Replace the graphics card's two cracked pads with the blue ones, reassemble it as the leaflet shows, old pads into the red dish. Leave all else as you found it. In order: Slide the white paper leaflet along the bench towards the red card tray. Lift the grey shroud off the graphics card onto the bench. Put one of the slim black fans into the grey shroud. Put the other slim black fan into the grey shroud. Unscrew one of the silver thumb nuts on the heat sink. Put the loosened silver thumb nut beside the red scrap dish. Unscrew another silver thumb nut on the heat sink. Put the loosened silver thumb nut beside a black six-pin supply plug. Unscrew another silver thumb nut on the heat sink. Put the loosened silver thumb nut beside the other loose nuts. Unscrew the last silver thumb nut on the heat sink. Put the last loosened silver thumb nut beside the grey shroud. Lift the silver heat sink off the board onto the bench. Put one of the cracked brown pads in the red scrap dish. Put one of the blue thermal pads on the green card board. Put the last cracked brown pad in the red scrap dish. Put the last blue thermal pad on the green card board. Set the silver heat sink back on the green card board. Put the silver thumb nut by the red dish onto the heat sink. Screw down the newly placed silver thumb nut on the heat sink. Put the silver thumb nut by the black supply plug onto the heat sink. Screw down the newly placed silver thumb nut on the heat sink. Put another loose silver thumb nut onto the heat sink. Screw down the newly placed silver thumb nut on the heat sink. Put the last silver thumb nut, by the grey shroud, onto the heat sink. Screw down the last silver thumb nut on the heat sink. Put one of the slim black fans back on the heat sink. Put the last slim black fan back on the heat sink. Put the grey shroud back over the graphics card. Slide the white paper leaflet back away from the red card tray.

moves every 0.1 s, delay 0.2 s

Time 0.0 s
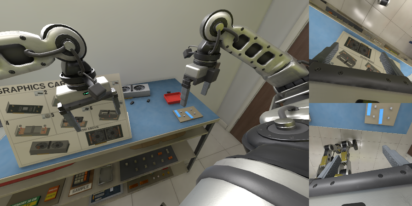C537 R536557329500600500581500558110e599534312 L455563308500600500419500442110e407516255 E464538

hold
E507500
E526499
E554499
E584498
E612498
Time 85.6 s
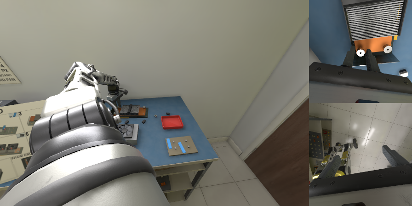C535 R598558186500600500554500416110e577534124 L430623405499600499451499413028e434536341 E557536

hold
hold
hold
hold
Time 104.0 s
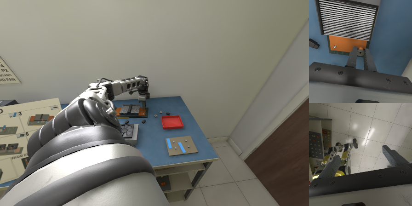C535 R598558186500600500554500416110e577534124 L480623405500600500497500600017e445553344 E557536

L500500500500467500500
L501501500500488500500
hold
hold
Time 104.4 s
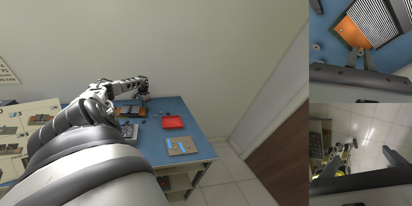C535 R598558186500600500554500416110e577534124 L480623405500600500438500579017e445554343 E557536

L500501500500525500515
L500501500500550500510
L500500500500558500500
L500499500500559500500
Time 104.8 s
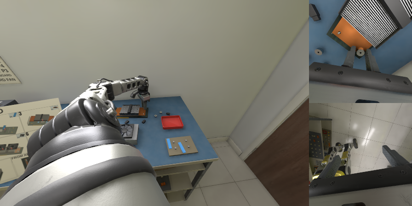C535 R598558186500600500554500416110e577534124 L480623405500600500460500592033e445554344 E557536

L500500500500559500500
L500500500500558500500
L499500501500558500500
L500500501500559500500
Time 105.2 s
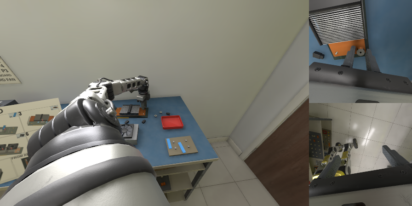C535 R598558186500600500554500416110e577534124 L480623405500600500556500583027e445553344 E557536

L500500500500559500500
L500500499500558500500
L500500500500558500500
L500500500500559500500
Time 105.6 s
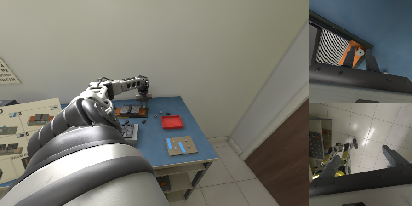C535 R598558186500600500554500416110e577534124 L480623405500600500598500518027e445553344 E557536

L500500500500559500500
L500500500500558500500
L500500501500558500500
L500500501500559500500
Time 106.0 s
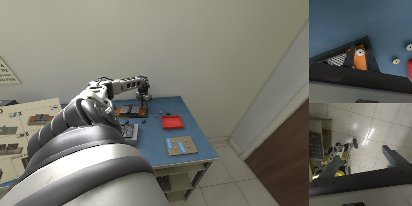C535 R598558186500600500554500416110e577534124 L480623405500600500568500427027e445552344 E557536

L500500500499559500500
L500500500499558500500
L500500500500558500500
L500500500500559500500
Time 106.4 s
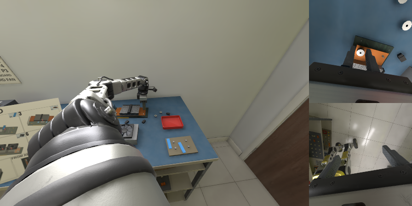C535 R598558186500600500554500416110e577534124 L480623405500600500485500401027e446552344 E557536

L499500500500559500500
L500500500500554500472
L500500499500533500500
L501500500499512500500
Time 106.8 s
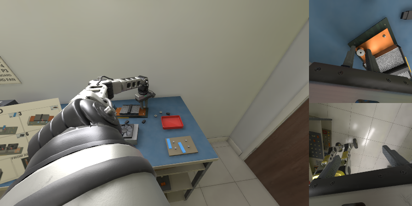C535 R598558186500600500554500416110e577534124 L480623405500600500420500440026e445551344 E557536

L500500499499502500500
L500500499500495500500
L500500499500474500500
L500500500500453500500
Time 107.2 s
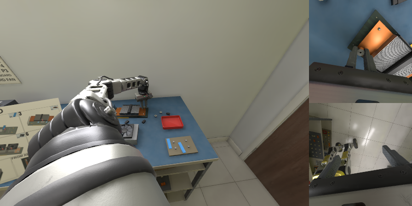C535 R598558186500600500554500416110e577534124 L480623405500600500411500455017e445551344 E557536

L501500500500443500500
L501500500500441500500
L501500500500442500500e500504498
L501500500501442500500
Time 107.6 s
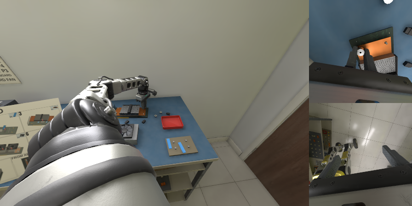C535 R598558186500600500554500416110e577534124 L480623405500600500470500405017e446552344 E557536

L501500500501441500500
L501500500500441500500
L501500500500442500500
L501500500501442500500
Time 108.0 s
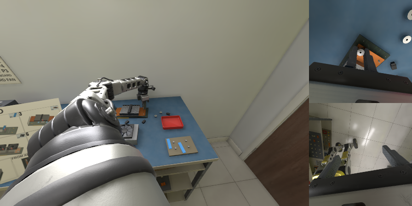C535 R598558186500600500554500416110e577534124 L480623405500600500546500411017e445553344 E557536

L500500500501441500500
L500500500500441500500
L500500500500442500500
L500500500500442500500
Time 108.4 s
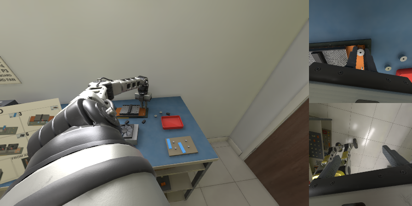C535 R598558186500600500554500416110e577534124 L480623405500600500600500492017e445553344 E557536

L500500500500441500500
L500500500500441500500
L500500500500441500500
L500500500500442500500
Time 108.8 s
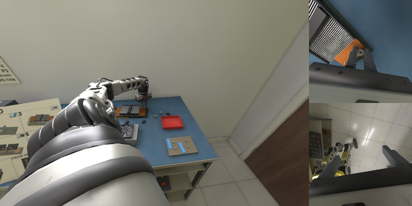C535 R598558186500600500554500416110e577534124 L480623405500600500576500565017e445553344 E557536

L500500500500442500500
L500500500500441500500
L500500500500441500500
L500500500500446500500
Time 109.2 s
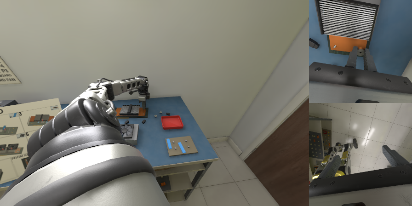C535 R598558186500600500554500416110e577534124 L480623405500600500497500600017e445553344 E557536

L500500500500466500500
hold
hold
hold
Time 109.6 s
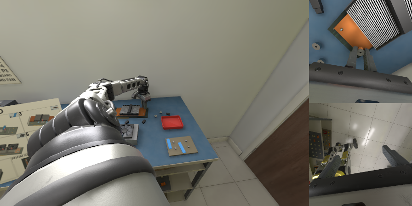C535 R598558186500600500554500416110e577534124 L480623405500600500438500578017e445554343 E557536

L500501500500525500515
L500501500500550500510
L500500500500558500500
L500499500500558500500
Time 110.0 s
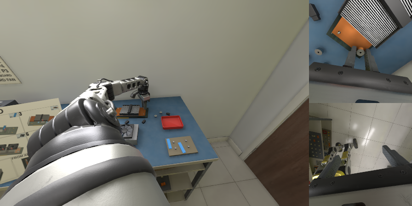C535 R598558186500600500554500416110e577534124 L480623405500600500471500596032e445554344 E557536

L500500500500558500500
L500500500500559500500
L500500500500559500500
L500500500500558500500
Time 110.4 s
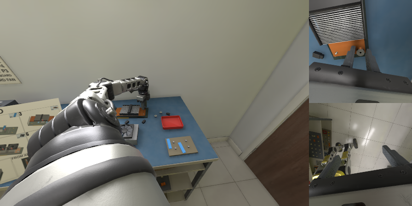C535 R598558186500600500554500416110e577534124 L480623405500600500557500583027e445553344 E557536

L500500500500558500500
L500500500500559500500
L500500500500559500500
L500500500500558500500
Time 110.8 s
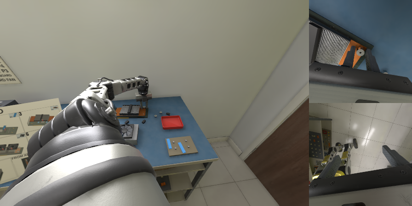C535 R598558186500600500554500416110e577534124 L480623405500600500598500519027e446553344 E557536

L500500500500558500500
L500500500500559500500
L500500501500559500500
L500500501500558500500
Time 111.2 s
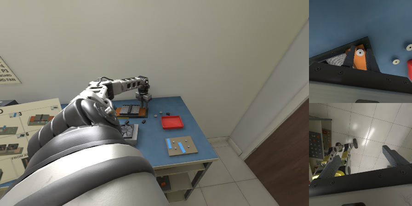C535 R598558186500600500554500416110e577534124 L480623405499600500576500435027e445552344 E557536

L500500500499558500500
L499499500499559500500
L500500500500559500500
L500500500500558500500
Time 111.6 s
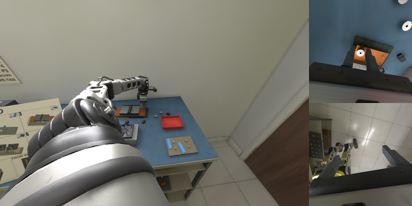C535 R598558186500600500554500416110e577534124 L480623405499600500485500401027e446552344 E557536

L500500499500558500500
L500500500500554500472
L500500500499534500500
L500500500499512500500
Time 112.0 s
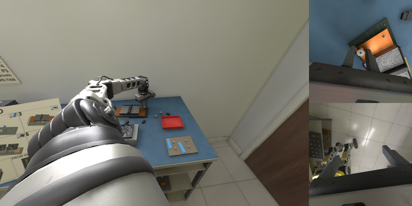C535 R598558186500600500554500416110e577534124 L480623405500600501420500440027e445551344 E557536

hold
L500500500500495500500
L500500500500475500500e500504499
L500500500500453500500
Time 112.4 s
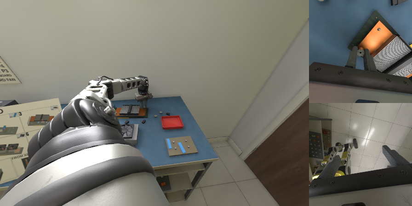C535 R598558186500600500554500416110e577534124 L480623405500600500410500457017e445551344 E557536

L500500500500443500500
L500500500500442500500
L500501500500442500500
L500501500500441500500
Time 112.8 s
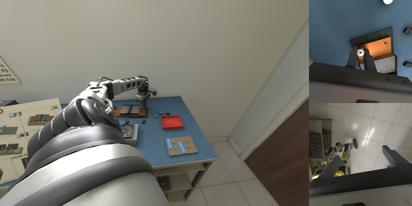C535 R598558186500600500554500416110e577534124 L480623405500600500459500409017e445552344 E557536

L500501500500441500500
L500501500501442500500
L500501500500442500500
L500501500500441500500
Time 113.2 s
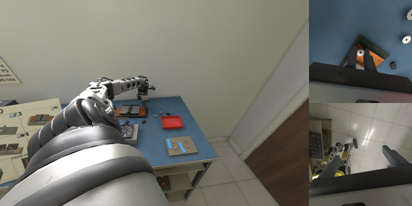C535 R598558186500600500554500416110e577534124 L480623405500600500556500417017e445553344 E557536

L500501500500441500500
L500501500500441500500
L500501500500442500500
L500501500500442500500
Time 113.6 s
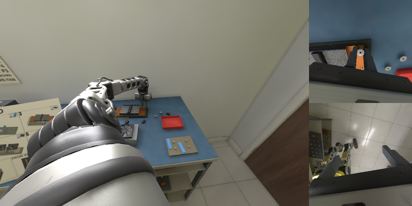C535 R598558186500600500554500416110e577534124 L480623405500600500598500481017e445553344 E557536

L500501500500441500500
L500501500500441500500
L500501500500442500500
L500501500500442500500
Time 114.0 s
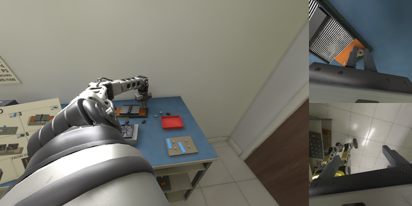C535 R598558186500600500554500416110e577534124 L480623405500600500576500565017e445553344 E557536

L500501500500441500500
L500501500500441500500e501505499
L500501500500442500500
L500500500500446500500
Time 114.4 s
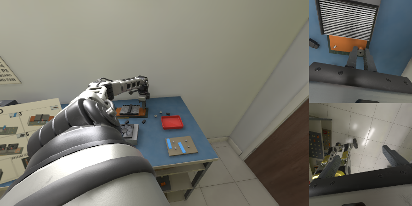C535 R598558186500600500554500416110e577534124 L480623405500600500485500599017e445554343 E557536

L500498500500466500500
L500496500500488500500
hold
hold
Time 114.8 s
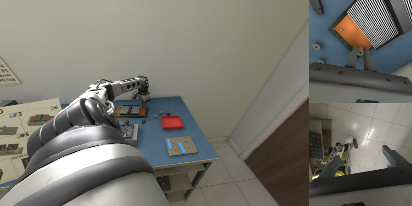C535 R598558186500600500554500416110e577534124 L480623405500600500438500578017e445554343 E557536

hold
L500493500
L501487500500503500500
L506490500500519500500
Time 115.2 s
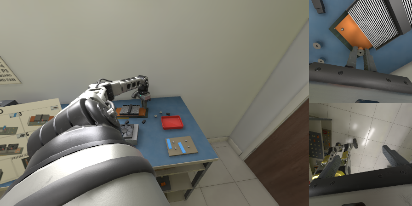C535 R598558186500600500554500416110e577534124 L480622405500600500438500578017e445554343 E557536

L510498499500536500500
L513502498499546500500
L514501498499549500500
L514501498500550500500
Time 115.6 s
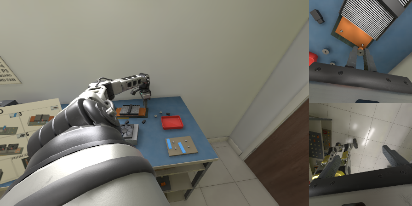C535 R598558186500600500554500416110e577534124 L484619405500600500481500598017e446554344 E557536

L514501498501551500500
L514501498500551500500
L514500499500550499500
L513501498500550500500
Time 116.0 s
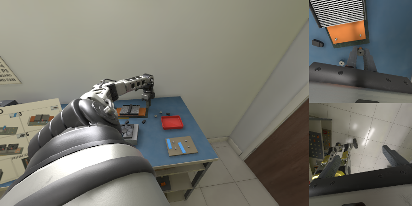C535 R598558186500600500554500416110e577534124 L490619404500600500555500584018e450555345 E557536

L513501498500551500500
L513501498500551500500
L513502498500550500500
L513503498500550500500
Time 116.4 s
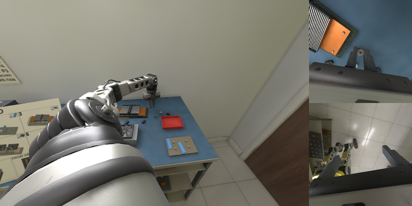C535 R598558186500600500554500416110e577534124 L496619403500600500598500521017e453556345 E557536

L511503499500549499500
L508505499500544499500
L504507500500536500500
L501506500500520500500
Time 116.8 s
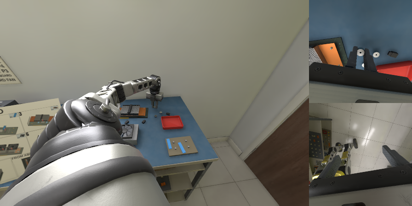C535 R598558186500600500554500416110e577534124 L500621402500600500590500457017e456557346 E557536

L500502500500506500500
hold
hold
hold
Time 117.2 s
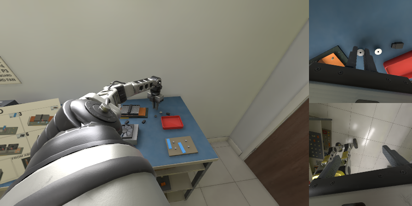C535 R598558186500600500554500416110e577534124 L501623402500600500576500436017e457558346 E557536

hold
Le498493502
Le498489503
Le499489503
L500500500500501500500e500490502
Le500490502
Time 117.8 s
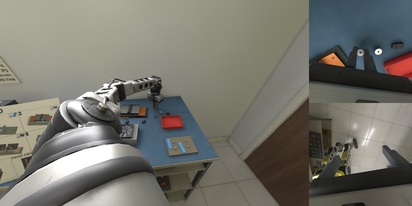C535 R598558186500600500554500416110e577534124 L501622402500600500577500436017e457554347 E557536

hold
Le500492502
hold
hold
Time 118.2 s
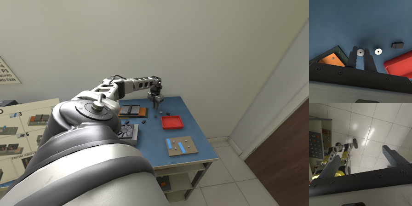C535 R598558186500600500554500416110e577534124 L501623402500600500576500435017e457550348 E557536

hold
L500507500500499500500
L500513500
L500512499
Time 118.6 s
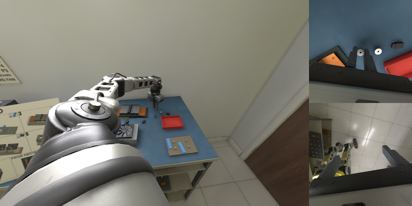C535 R598558186500600500554500416110e577534124 L501622402500600500576500435017e457549348 E557536

L500507500
L500504500
hold
hold
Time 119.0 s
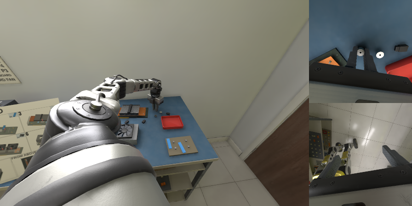C535 R598558186500600500554500416110e577534124 L501627402500600500577500436017e458551348 E557536

L500500500500500500515
L500500500500500500511
hold
hold
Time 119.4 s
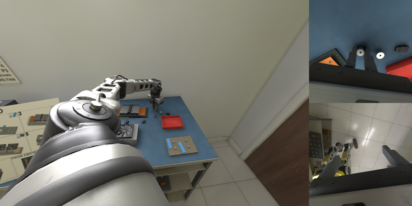C535 R598558186500600500554500416110e577534124 L501627402500600500577500436029e458551348 E557536

L500499500
L500494500
L499488500500502500500
L493484499500510500500
L484482497500521500500
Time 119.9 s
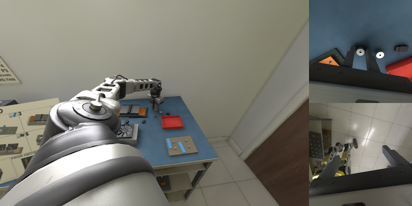C535 R598558186500600500554500416110e577534124 L501626402500600500577500436028e458551348 E557536

L467483494500534500500
L452485490500544500500
L443487489499548500500
L441490489499548500500
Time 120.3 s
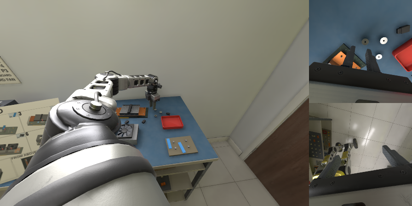C535 R598558186500600500554500416110e577534124 L490618400500600501545501411028e443542345 E557536

L441492488500547500500
L440493488500547500500
L439495488499548500500
L440497489499549500500
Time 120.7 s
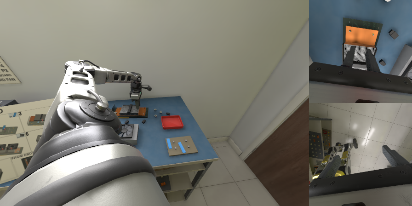C535 R598558186500600500554500416110e577534124 L464613395500600501474501403028e428529337 E557536

L444501489500549500500
L449505490500548500500e486493486
L463510493500539500500e491501492
L479513497500528500500e497506499
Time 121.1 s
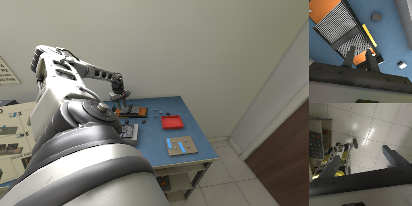C535 R598558186500600500554500416110e577534124 L441613391500600500421501439028e422522331 E557536

L492510499499515501500
L498503500500505501500
hold
L500500499500500500500
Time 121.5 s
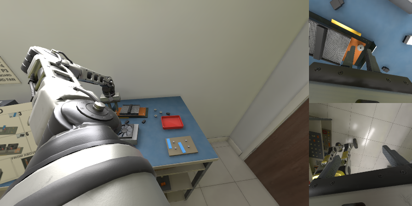C535 R598558186500600500554500416110e577534124 L430617389501600500402500478028e420523329 E557536

L501501500500501500500
L501508500499508500500
L501515499499515500500
L500514499500511500500
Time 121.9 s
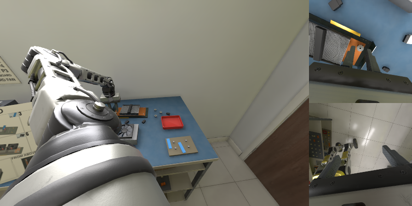C535 R598558186500600500554500416110e577534124 L430618389500600500402500481028e420524329 E557536

L500508500500504500472
L500504500
hold
hold
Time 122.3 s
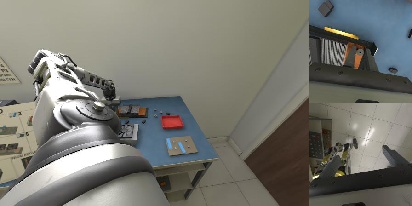C535 R598558186500600500554500416110e577534124 L430622388500600499400500494019e421526331 E557536

L500502500500497500500
L500502500500478500500
L500502500500455500500
L500502500500445501500
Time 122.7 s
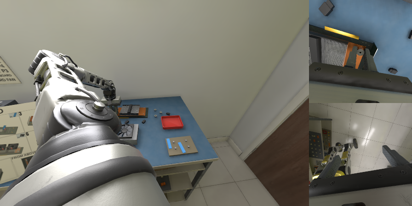C535 R598558186500600500554500416110e577534124 L430622388500600499401500488018e421525331 E557536

L500502500500443501500
L500502500500442501500
L500502500500442501500
L499502500499442500500e502499501
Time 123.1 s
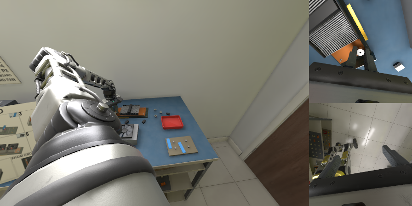C535 R598558186500600500554500416110e577534124 L430622389500600500450500413019e423524332 E557536

L499502499499442500500
L499502499499442501500
L499502499499442501500
L499502499499442501500
